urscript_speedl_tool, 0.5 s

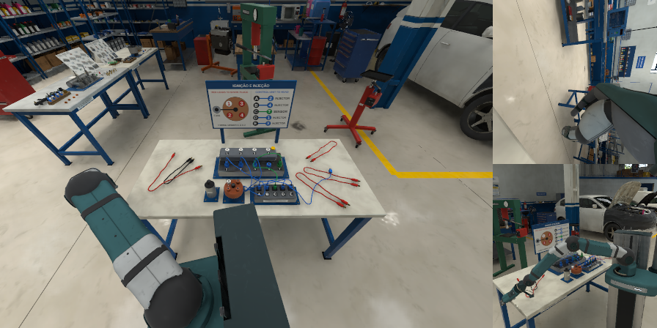R -728 759 579, -1 74 67, -100 0 -2, 13, tips 15 27 124, 15 67 125, 6 43 74. Base. Head -102 45. Camera 1628, 0 71 71, 100 0 0

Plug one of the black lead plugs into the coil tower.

speedl(in_tool([-0.043, -0.099, 0.039, 0.10, -0.02, 0.10]), a=5)
rq_move(220)
set_thumb([0.000, 0.000, 0.000])
set_index([0.000, 0.000, 0.000])
set_middle([0.000, 0.000, 0.000])
set_base([0.000, 0.000, 0.000])
set_head([0.00, 0.00])
